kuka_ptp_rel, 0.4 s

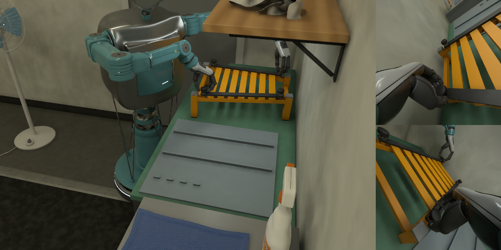R joints 106 11 -92 113 68 -61 46, 397 103 151, 1 -1 -100, 46 89 -1, 29, tips 17 25 124, 24 69 126, 6 68 125. L joints 109 96 -94 95 101 -59 -19, 457 534 152, -2 0 -100, -96 26 2, 28, tips 14 -25 124, 24 -69 126, 6 -68 125. Torso joints 235. Base. Camera 1431 -701 852, -68 47 -57, 57 82 -1

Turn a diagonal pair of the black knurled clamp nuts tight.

R: PTP_REL {A1 -5.43, A2 -1.07, A3 5.26, A4 -14.30, A5 29.86, A6 -0.15, A7 -59.61}
R: GRIP(31.3)
R: SET_thumb({thumb_x -0.9, thumb_y 0.9, thumb_z 0.0})
R: SET_middle({middle_x 0.0, middle_y 1.6, middle_z -0.1})
L: PTP_REL {A1 -4.15, A2 -0.05, A3 3.61, A4 13.82, A5 -31.74, A6 -7.43, A7 57.55}
L: GRIP(30.9)
